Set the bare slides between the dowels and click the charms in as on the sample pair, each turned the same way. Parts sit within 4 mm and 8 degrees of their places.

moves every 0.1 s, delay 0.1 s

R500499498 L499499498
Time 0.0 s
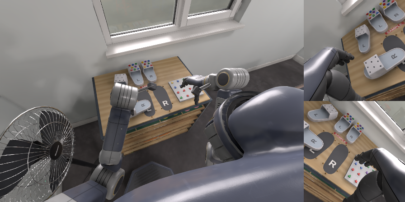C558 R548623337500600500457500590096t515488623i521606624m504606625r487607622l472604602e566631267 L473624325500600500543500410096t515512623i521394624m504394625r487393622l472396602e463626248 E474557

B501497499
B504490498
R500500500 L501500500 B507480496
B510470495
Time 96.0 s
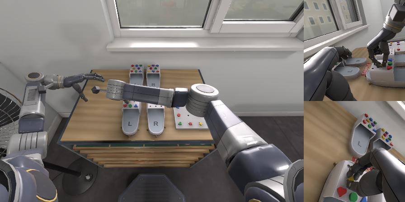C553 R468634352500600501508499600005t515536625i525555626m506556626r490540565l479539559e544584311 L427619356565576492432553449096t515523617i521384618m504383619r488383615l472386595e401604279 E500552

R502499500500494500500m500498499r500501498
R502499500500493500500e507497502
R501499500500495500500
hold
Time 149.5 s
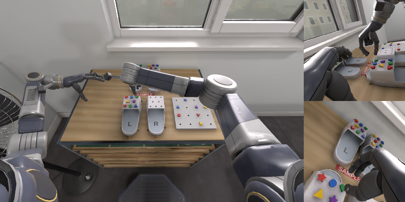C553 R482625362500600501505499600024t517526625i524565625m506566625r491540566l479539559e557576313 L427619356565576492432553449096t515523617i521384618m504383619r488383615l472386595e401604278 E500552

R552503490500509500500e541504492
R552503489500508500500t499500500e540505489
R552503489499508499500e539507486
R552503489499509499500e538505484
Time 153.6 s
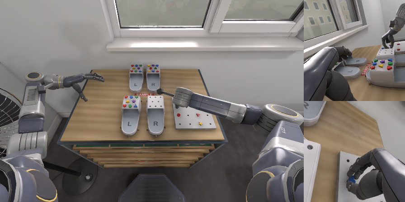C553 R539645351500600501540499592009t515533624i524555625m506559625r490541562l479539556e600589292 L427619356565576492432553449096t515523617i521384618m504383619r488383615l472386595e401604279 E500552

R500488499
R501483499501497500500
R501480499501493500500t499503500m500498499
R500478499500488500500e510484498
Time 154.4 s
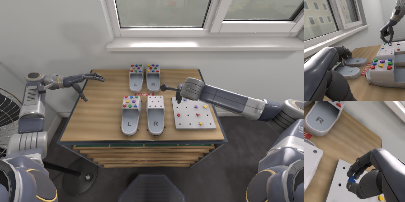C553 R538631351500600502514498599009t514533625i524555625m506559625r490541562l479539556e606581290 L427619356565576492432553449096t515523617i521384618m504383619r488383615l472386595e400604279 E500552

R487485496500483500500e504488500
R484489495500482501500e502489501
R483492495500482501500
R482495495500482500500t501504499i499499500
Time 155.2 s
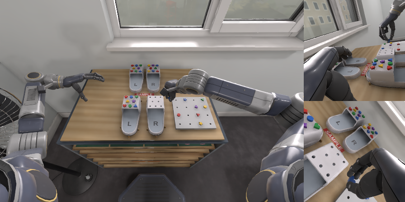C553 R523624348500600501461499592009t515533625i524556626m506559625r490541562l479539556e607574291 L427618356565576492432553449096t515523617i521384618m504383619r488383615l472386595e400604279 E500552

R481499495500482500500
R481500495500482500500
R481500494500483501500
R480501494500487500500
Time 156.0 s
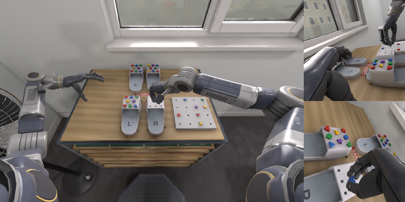C553 R507626344499600501429499570009t515533625i524556626m506559625r490541562l479539556e601574297 L427619356565576492432553449096t515523617i521384618m504383619r488383615l472386595e401604279 E500552

hold
R501500499
hold
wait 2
R500505498500494501500
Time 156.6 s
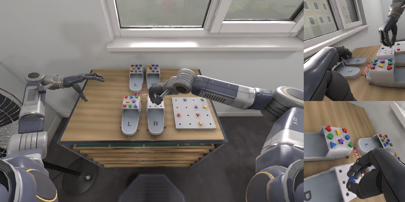C553 R506627344499600501429499571009t515533625i524556626m506559625r490541562l479539556e600575298 L427619356565576492432553449096t515523617i521384618m504383619r488383615l472386595e401604279 E500552

R500511496500489501500
R501511497500492500500
R501508498
R500506499
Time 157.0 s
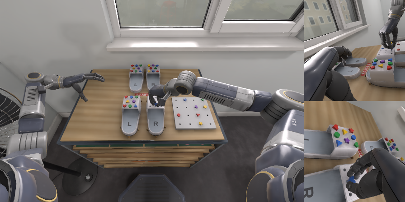C553 R506631343499600501422499563009t515533625i524556626m506559625r490541562l479539556e600577297 L427619356565576492432553449096t515523617i521384618m504383619r488383615l472386595e401604279 E500552

R500506499t499504499
hold
R501501499
hold
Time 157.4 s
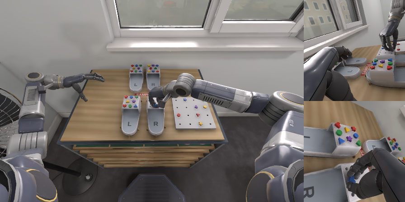C553 R506634343499600500422499563009t514533625i524555626m506559625r490541562l479539556e600578297 L427619356565576492432553449096t515523617i521384618m504383619r488383615l472386595e401604279 E500552

hold
Rt500503500m500499500
Rt500501500i500499500
Rt500499500i500501500m500501500
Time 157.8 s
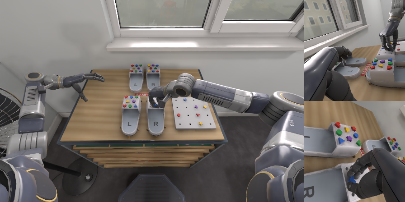C553 R506634343499600500422499563009t514533625i524556626m506559625r490541562l479539556e600578296 L427619356565576492432553449096t515523617i521384618m504383619r488383615l472386595e401604279 E500552

Rt500498500i500502500m500502500
Rt500496500i500504500m500504500
Rt500496500i500504500m500504500
Rt500498500
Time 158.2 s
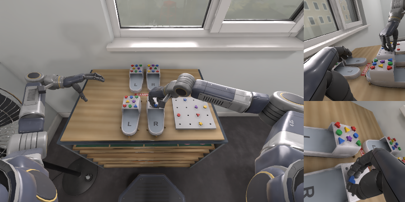C553 R506634343499600500422499563015t514531625i524558626m506562625r490541562l479539556e600578296 L427619356565576492432553449096t515523617i521384618m504383619r488383615l472386595e401604279 E500552

Ri500505500m500500499r500500502l500500501
Rt501501500m500499500l500500502
Rr500499503
Ri500501500r500500502l500500502
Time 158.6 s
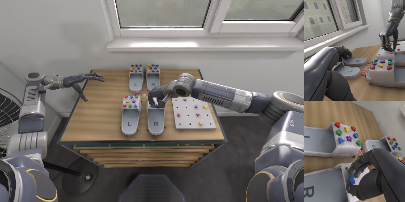C553 R506634343499600500422499563019t515530625i524564626m506563625r490541564l479539558e600578296 L427619356565576492432553449096t515523617i521384618m504383619r488383615l472386595e401604279 E500552

Rr500500502
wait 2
R501492499m500501500
R500487501e500491503
R494491507501506500500e492494508
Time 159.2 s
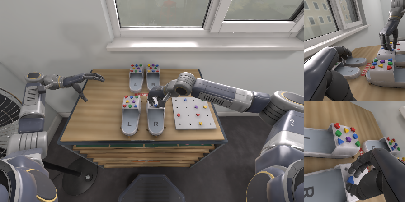C553 R506632343499600500422499563019t515530625i524564626m506563625r490541566l478539559e600578296 L427619356565576492432553449096t515523617i521384618m504383619r488383615l472386595e401604279 E500552

R489499513501511500500e484499512
R491506510500508500500
R497512503
R501513499
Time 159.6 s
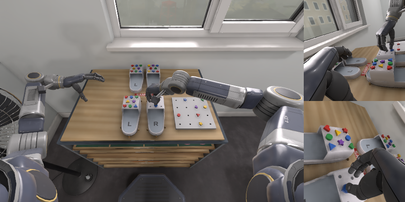C553 R503632348499600501429499571019t515529625i524564626m506564625r490541566l478539559e596576300 L427619356565576492432553449096t515523617i521384618m504383619r488383615l472386595e401604279 E500552

R502517498
R502517499
Rt501500500
hold
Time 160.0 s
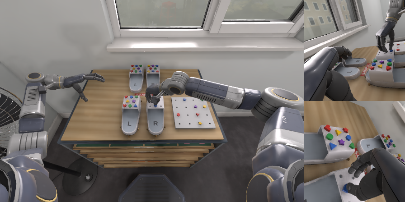C553 R502633349499600501429498571018t514531624i524564626m506564625r490541566l478539559e595578302 L427619357565576492432553449096t515523617i521384618m504383619r488383615l472386595e400604280 E500552

Rt502500500
R502515499t502498501i500501500m500502500
R502506499t502498501
R503496498
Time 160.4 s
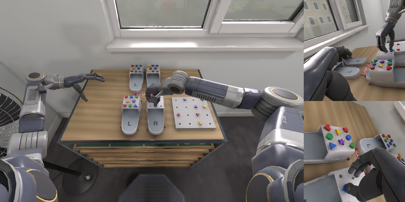C553 R503633349499600500429499571019t515530623i524564626m506565625r490541566l478539559e595578302 L427619357565576492432553449096t515523617i521384618m504383619r488383615l472386595e401604280 E500552

R510485495501505501500t501497501e510492495
R518476491502510501500e517487491
R526479488501514501500t499500500
R530489487500517501500
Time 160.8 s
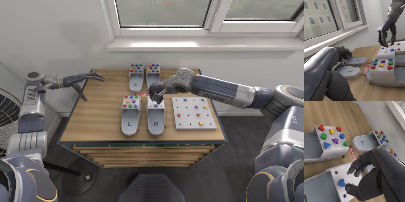C553 R508626345499600501437498577022t516528625i524565626m506566625r490541566l478539559e599574298 L427618356565576492432553449096t515523617i521384618m504383619r488383615l472386595e401604278 E500552

R532497488500518500500
R532501488500519499500
R532502487500519500500e516503482
R532502487500519500500e515503482
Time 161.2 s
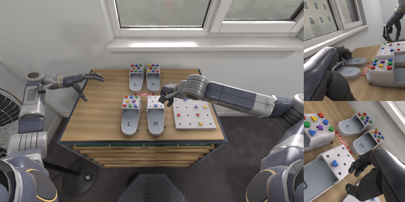C553 R522625340499600502461498592022t515528624i524565626m506566625r490541566l478539559e607575291 L427619356565576492432553449096t515523617i521384618m504383619r488383615l472386595e400604279 E500552

R533502487500519499500e515503482
R533502487500518499500e512505482
R532502487499518500500e513504481
R532502487499519500500e510503483
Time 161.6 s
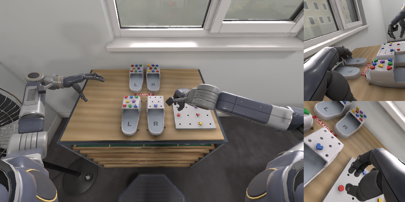C553 R536626335500600502488498599022t515528624i524565626m506566625r490541566l478539559e614577282 L427619356565576492432553449096t515523617i521384618m504383619r488383615l472386595e400604279 E500552

R532502487500519499500e509504483
R532502487500519499500e510504482
R532502487500519500500e508504482
R532503488500519500500e508503482
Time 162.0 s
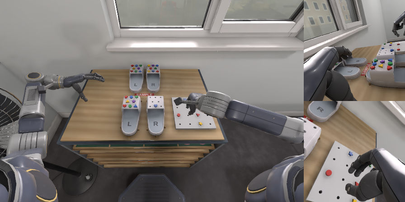C553 R550627330500600502517498599022t515528624i524565626m506566625r490541566l478539559e618579273 L427619356565576492432553449096t515523617i521384618m504383619r488383615l472386595e400604279 E500552

R531505488500518500500e505505482
R530509488500518499500e504508483
R525518489499519499500e501513488
R518524492499518500500e497516494
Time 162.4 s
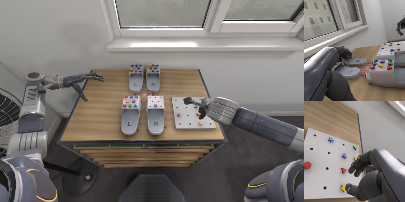C553 R563630325501600502544498590022t515528624i524565626m506566625r490541566l478539559e621581265 L427619356565576492432553449096t515523617i521384618m504383619r488383615l472386595e400604279 E500552

R510526496500512500500e496515497
R504524498500506500500e496512499
R501514499
R500505499
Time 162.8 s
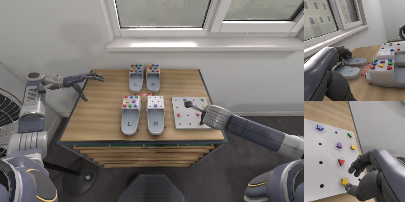C553 R567640323501600501557499582022t515528624i524565626m506566625r490541566l478539559e620587262 L427619356565576492432553449096t515523617i521384618m504383619r488383615l472386595e400604279 E500552

hold
hold
R500505499
R500511499500501499500
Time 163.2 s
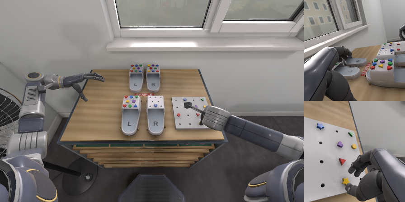C553 R567641323501600501557499582022t515528624i524565626m506566625r490541566l478539559e620588262 L427619356565576492432553449096t515523617i521384618m504383619r488383615l472386595e400604279 E500552

R501513499
R500510499
R500507499
R500505499
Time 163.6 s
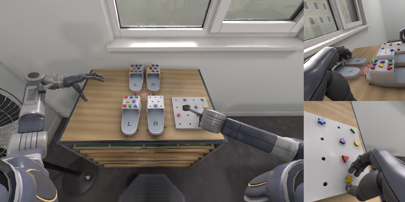C553 R567646323502600501558498582022t515528624i524565626m506566625r490541566l478539559e619590262 L427619356565576492432553449096t515523617i521384618m504383619r488383615l472386595e400604279 E500552

R501503499
hold
hold
Rt500505500i500494500m500495500
hold
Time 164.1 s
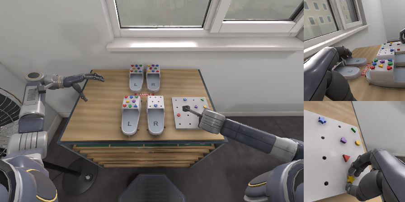C553 R567647323501600501558498582022t515528624i524565626m506566625r490541566l478539559e619591262 L427619356565576492432553449096t515523617i521384618m504383619r488383615l472386595e401604279 E500552

Ri500493500m500495500
Rt500506500i500493500m500495500
Rt500506500i500498500m500495500
Rt500502499i499499499m500495500
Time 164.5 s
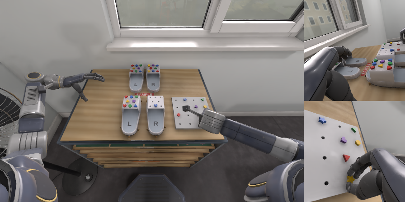C553 R567647323501600501558498582014t515531625i524559626m506560625r490541566l478539559e619590262 L427619356565576492432553449096t515523617i521384618m504383619r488383615l472386595e401604279 E500552

Rt500505498i499495498m500499499
Rt500507498i499493499r500500499l501500499
R500499499i499494499r500500498l501500498
R500495499i499495499r500500497
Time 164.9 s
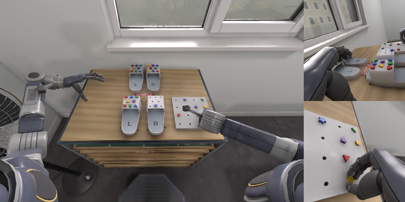C553 R567647323501600501558498582012t515531625i524557626m506558625r490541566l479539559e619590262 L427619356565576492432553449096t515523617i521384618m504383619r488383615l472386595e401604279 E500552

R501493499m500498499l500500498
hold
hold
hold
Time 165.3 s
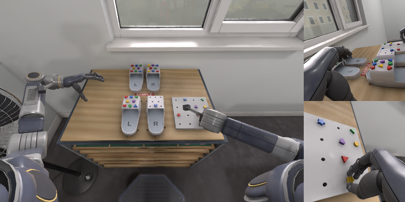C553 R567645323501600501558498582011t514532625i525557627m506559625r491541563l479539557e619590262 L427619356565576492432553449096t515523617i521384618m504383619r488383615l472386595e400604279 E500552

hold
Rt502506498r499500499
R499500499
hold
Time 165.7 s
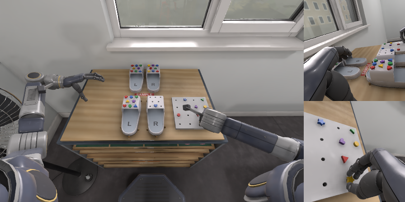C553 R567645323501600501558498582011t514532625i525557627m506559625r490540563l479539557e619590262 L427619356565576492432553449096t515523617i521384618m504383619r488383615l472386595e400604279 E500552

hold
hold
R500495499
R500488499e502494503
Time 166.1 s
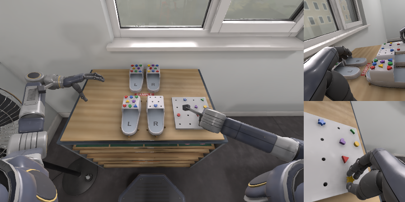C553 R566645323501600501558498582011t514532625i525557627m506559625r490540562l479539556e619590262 L427619356565576492432553449096t515523617i521384618m504383619r488383615l472386595e400604279 E500552

R500480499500499500500e503489504
R499473500500498500500e503488505
R492464502500494500500e502486511
R481461505500490500500e498485521
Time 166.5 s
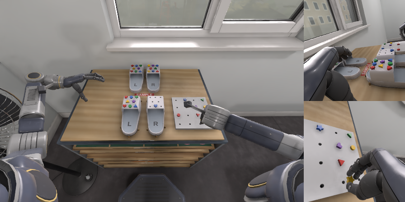C553 R566638323501600501557498582011t514532624i525557627m506559625r490540562l479539556e620587263 L427619356565576492432553449096t515523617i521384618m504383619r488383615l472386595e400604279 E500552

R467471509500487500500e489489533
R456484513500486500500e480495542
R450493515500486500500e474499545
R449498515500487501500e470500542
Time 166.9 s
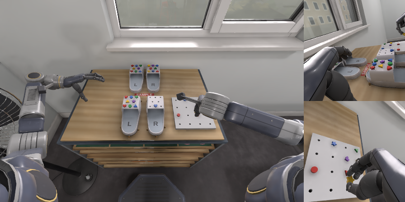C553 R553625328501600501541498591011t514532624i525557627m506559625r490540562l479539556e616582277 L427619356565576492432553449096t515523617i521384618m504383619r488383615l472386595e400604279 E500552

R449499514500487501500e467500538
R449499514501486500500e466500534
R449499514501486500500e466498531
R450499514500487501500e464495528
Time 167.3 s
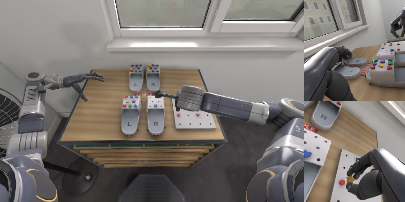C553 R531624334501600501521499598011t514532624i525557627m506559625r490540562l479539556e602581294 L427619356565576492432553449096t515523617i521384618m504383619r488383615l472386595e401604279 E500552

R450499514500487501500e465496524
R452500514501488501500e466498520
R461501511501493501500e468499516
R470503508
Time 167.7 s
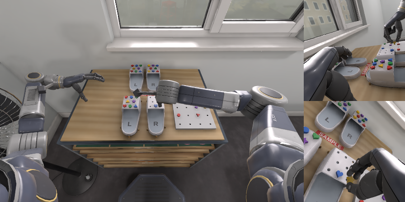C553 R509625341501600501502499600011t514532624i525557627m506558625r490540562l479539556e586580305 L427619356565576492432553449096t515523617i521384618m504383619r488383615l472386595e401604279 E500552

R481506505
R490508502
R497506500
R501502500500500500500
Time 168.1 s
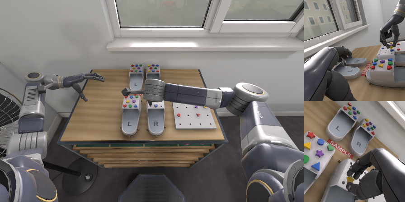C553 R499627344500600501500499600011t514532624i525557627m506558625r490540562l479539556e578581308 L427619356565576492432553449096t515523617i521384618m504383619r488383615l472386595e401604279 E500552

hold
hold
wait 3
R502498499
hold
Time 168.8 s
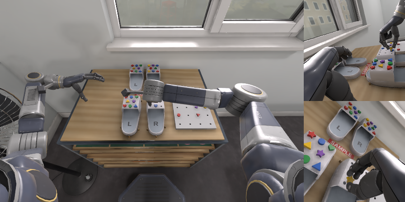C553 R499628344500600501500499600011t514532624i525557627m506558625r490540562l479539556e577581308 L427619356565576492432553449096t515523617i521384618m504383619r488383615l472386595e401604279 E500552

R501499499
hold
hold
R501506499500503500500
R501511498501505500500
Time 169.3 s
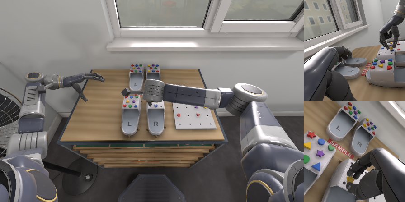C553 R499627344500600501501499600011t514532624i525557627m506558625r490540562l479539556e578581308 L427619356565576492432553449096t515523617i521384618m504383619r488383615l472386595e401604279 E500552

R501511498
R501508499500501500500
R501506499
R501506499
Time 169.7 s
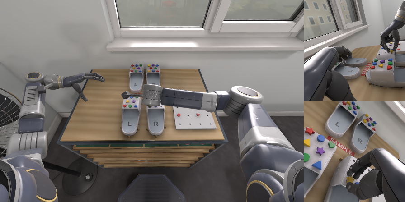C553 R499632344501600502505498600011t514532624i525557627m506558625r490540562l479539556e576584308 L427619356565576492432553449096t515523617i521384618m504383619r488383615l472386595e401604279 E500552

R501504499
hold
hold
Rt501503500i499497499m500499500
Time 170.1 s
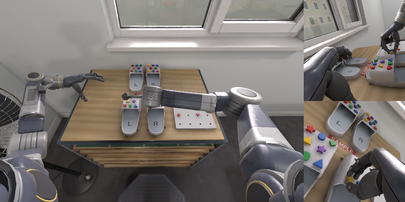C553 R499633344501600502505498600011t514532624i525557627m506558625r490540562l479539556e576585308 L427619356565576492432553449096t515523617i521384618m504383619r488383615l472386595e401604279 E500552

Rt500499500i500499500m500499500
Rt500499500i500502500m500502500
Rt500498500i500503500m500503500
Rt500497500i500505500m500505500
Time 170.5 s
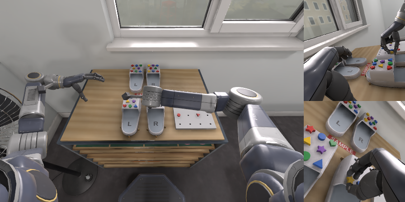C553 R499633344501600502505498600014t514530625i525558627m506559625r490540562l479539556e576585308 L427619356565576492432553449096t515523617i521384618m504383619r488383615l472386595e401604279 E500552

Rt500495499i499509499m500505500r500500501l500500501
Rt501498500m500504500r500500502l500500502
Rt501501500i499504499
Rr500500502
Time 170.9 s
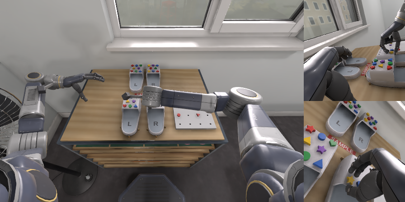C553 R499633344501600502505498600024t514526624i524566626m506565625r490540563l478539558e576585308 L427619356565576492432553449096t515523617i521384618m504383619r488383615l472386595e401604279 E500552

Ri500499500r500500502l501500501
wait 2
R501493499l500500501e500493502
R501487501
R501491509500497500500
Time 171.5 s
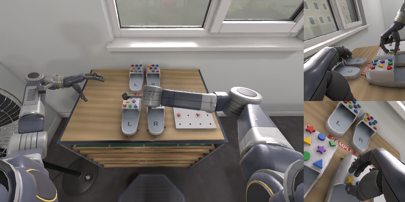C553 R499633344501600502505498600022t515528625i524566626m506565625r490540566l479539559e576584308 L427619356565576492432553449096t515523617i521384618m504383619r488383615l472386595e401604279 E500552

R501499516500495501500
R501507512500496501500
R501512504
R501513500
